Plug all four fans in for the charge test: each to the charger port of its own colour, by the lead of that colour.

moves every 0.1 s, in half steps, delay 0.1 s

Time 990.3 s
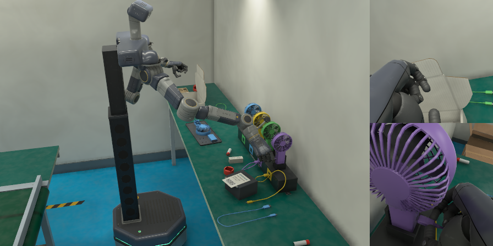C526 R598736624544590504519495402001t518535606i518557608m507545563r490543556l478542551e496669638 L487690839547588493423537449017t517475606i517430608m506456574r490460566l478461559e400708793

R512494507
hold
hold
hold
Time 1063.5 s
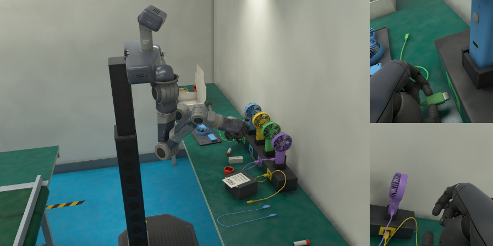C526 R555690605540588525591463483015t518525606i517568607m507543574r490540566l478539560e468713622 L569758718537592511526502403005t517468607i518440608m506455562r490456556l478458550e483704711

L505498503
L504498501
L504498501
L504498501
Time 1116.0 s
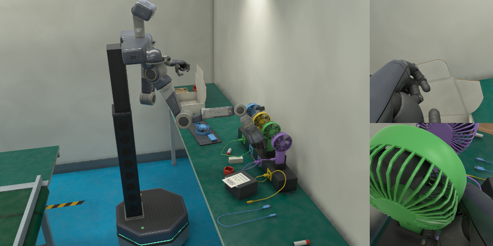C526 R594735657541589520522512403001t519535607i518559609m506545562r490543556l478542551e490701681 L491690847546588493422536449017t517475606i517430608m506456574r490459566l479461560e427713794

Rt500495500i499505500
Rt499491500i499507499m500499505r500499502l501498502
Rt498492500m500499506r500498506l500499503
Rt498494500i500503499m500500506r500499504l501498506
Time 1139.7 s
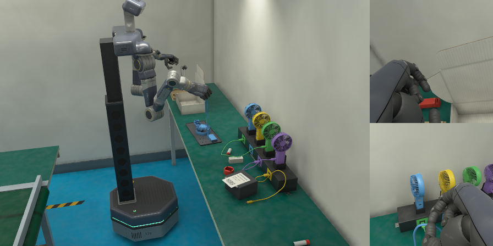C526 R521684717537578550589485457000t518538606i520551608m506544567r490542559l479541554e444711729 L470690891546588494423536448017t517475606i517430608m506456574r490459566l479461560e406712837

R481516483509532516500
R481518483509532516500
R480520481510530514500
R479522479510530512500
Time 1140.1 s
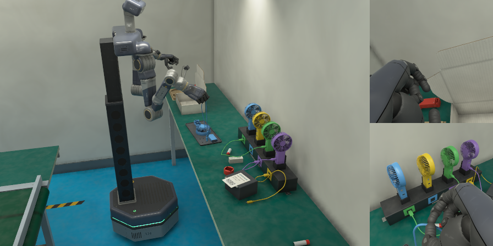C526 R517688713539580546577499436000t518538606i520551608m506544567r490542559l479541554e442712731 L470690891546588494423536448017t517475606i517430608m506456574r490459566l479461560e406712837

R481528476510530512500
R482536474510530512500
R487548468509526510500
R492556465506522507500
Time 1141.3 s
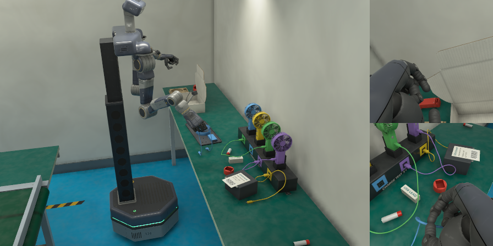C526 R517724686542584533546511412000t518539607i520551608m506544565r490542557l478542552e433713741 L470690891546588494423536448017t517475606i517430608m506456574r490459566l479461560e406712837

R510554449493506504500l500500499
R510554449493506506500m500501499r500500499
R510554447493506506500
R508554448493508504500
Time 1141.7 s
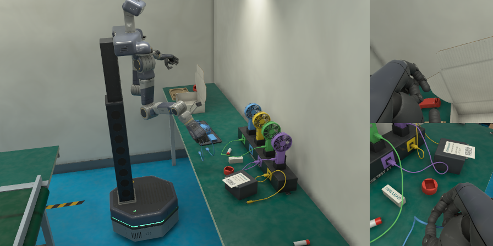C526 R519736674540588528542509410000t518539607i519551608m506545563r490543556l478542551e436713738 L470690891546588494423536448017t517475606i517430608m506456574r490459566l479461560e406712837

R508552448493508504500
R510552447495508505500
R510552447495506504500
R510554447493506504500
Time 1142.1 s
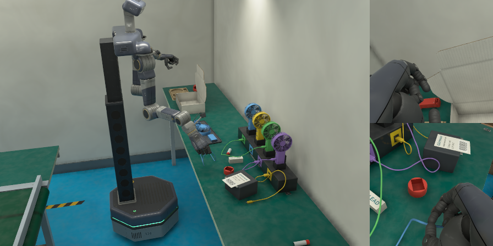C526 R522747663538590523538507408000t518539607i519551608m506545563r490543556l478542551e439712734 L470690891546588494423536448017t517475606i517430608m506456574r490459566l479461560e406712837

R508554448492506502500
R509554450494504500500e514494469
R507550459494502500500
R505542465494502500500
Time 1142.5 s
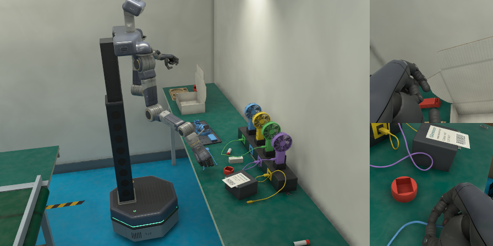C526 R524759652537591518535504406000t518539607i519551608m506545563r490543556l478542551e444711728 L470690891546588493423536448017t517475606i517430608m506456574r490459566l479461560e406712837

R504532476495502497500
R501524483495500497500
R499512490t500506497i501494496
Rt500504498i501496497
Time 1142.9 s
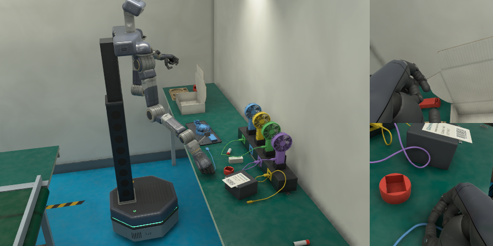C526 R525766646538591514535500406000t518539607i519551608m506545563r490543556l478542551e446710724 L470690891546588494423536448017t517475606i517430608m506456574r490459566l479461560e406712837

R498498501t500503499i501496498m500499502r500500501l501500501
Rt500503498m500499503r500499502l501499502
Rm500500502
Rt500499499i500501499m500500502r500499502l501499502
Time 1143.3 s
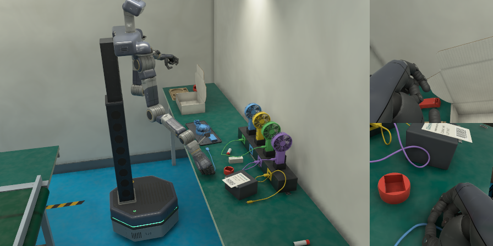C526 R525766646538591514535500406000t518538607i519551608m506544565r490542558l479541553e446710723 L470690891546588494423536448017t517475606i517430608m506456574r490459566l479461560e406712837

Rt500493500i499510500m500500502r500499504l500499504
Rt500489501i498516500m500499507l500499503
Rt500489502i498514500m500500505
Rt500493501m500500506r500500502l500500502
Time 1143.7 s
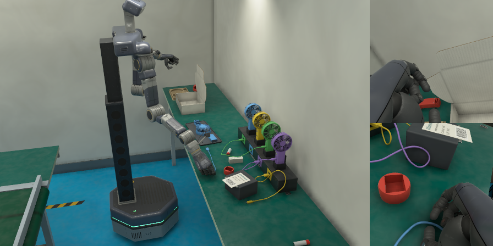C526 R525766646538591514535500406010t518529607i518565608m506544571r490541562l478540556e446710723 L470690891546588494423536448017t517475606i517430608m506456574r490459566l479461560e406712837

Rt499497499r500500502
Rr500500502
R498496501m500500501r500500502l500500502
R498486501r500500502
R499474502
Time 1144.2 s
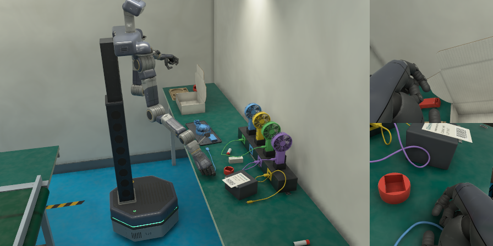C526 R525766646538591514535500406014t517526606i517568608m506544574r490541564l478540558e446710723 L470690891546588494423536448017t517475606i517430608m506456574r490459566l479461560e406712837

R498460507500494500500r500499501l501500501
R495448512500486500500
R493440525500474500500
R494440539500464500500
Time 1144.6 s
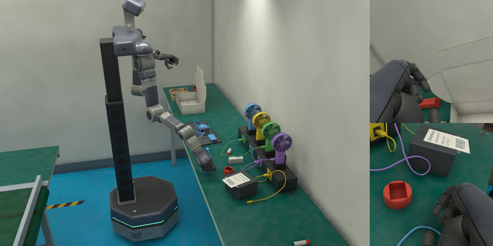C526 R524757648537591517542500409015t517526606i517568608m506544574r490540566l479539560e445710725 L470690891546588494423536448017t517475606i517430608m506456574r490459566l479461560e406712837

R497454547500458500500
R498472552502456499500
R497484557502456499500
R498490559500454500500
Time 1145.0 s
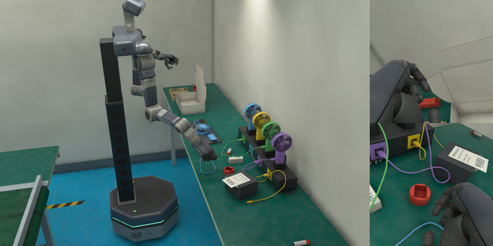C526 R524749658531592526565500424015t517526606i517568608m506544574r490540566l479539560e443711725 L470690891546588494423536448017t517475606i517430608m506456574r490459566l479461560e406712837

R498496559500454500500
R497498561502456499500
R495502564502456499500
R496506566500456500500
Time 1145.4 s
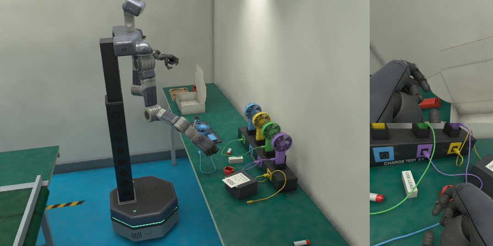C526 R523748671520591535586500450015t517526606i517568608m506544574r490540566l479539560e443711725 L470690891546588494423536448017t517475606i517430608m506456574r490459566l479461560e406712837

R496510568500456500500
R496512568502458499500
R495512562502462499500
R494510554500468500500
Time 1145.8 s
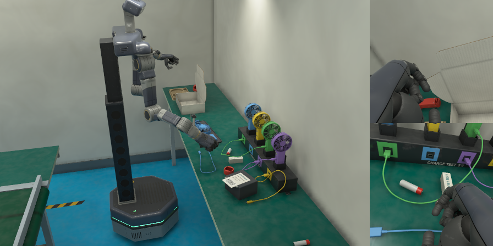C526 R522750688506591540599500484015t517526606i517568608m506544574r490540566l479539560e442711726 L470690891546588494423536448017t517475606i517430608m506456574r490459566l479461560e406712837

R495508541500478500500
R496506528500484500500
R498502515
hold
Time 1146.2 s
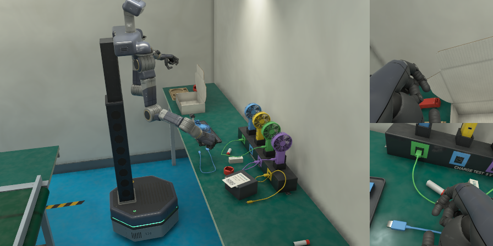C526 R522752696500591540600500500015t517526606i517568608m506544574r490540566l479539560e442711727 L470690891546588494423536448017t517475606i517430608m506456574r490459566l479461560e406712837

hold
hold
R498506509502502499500
R497516520502506499500
R498526530500510500500
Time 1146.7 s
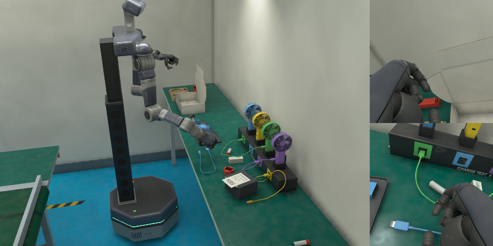C526 R522753697500591541600500499015t517526606i517568608m506544574r490540566l479539560e441712728 L470690891546588494423536448017t517475606i517430608m506456574r490459566l479461560e406712837

R499532534499510498500
R497536534499508498500
R498538530500504500500
R500534521
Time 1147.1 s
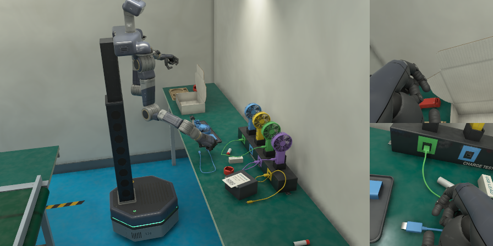C526 R522759703503591541600500493015t517526606i517568608m506544574r490540566l479539560e438712734 L470690891546588494423536448017t517475606i517430608m506456574r490459566l479461560e406712837

R499528513
R497522505
R498518501
R498512501
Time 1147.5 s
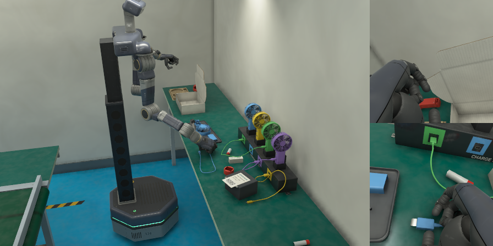C526 R522766707503591541600500493015t517526606i517568608m506544574r490540566l479539560e437713735 L470690891546588494423536448017t517475606i517430608m506456574r490459566l479461560e406712837

R498510501
R498510501
Rt500504501i500496500
hold
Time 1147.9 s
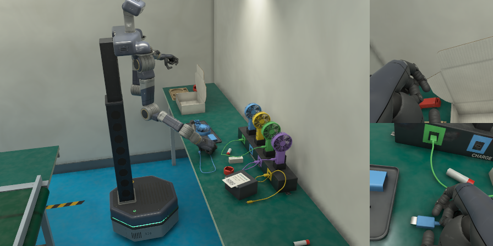C526 R522767707503591541600500493014t518526606i518567607m506544574r490540566l479539560e437713735 L469690892546588493423536448017t517475606i517430608m506456574r490459566l479461560e406712837

Ri500496501
Rt499504501i500496501
Ri500495500
Rt499503500
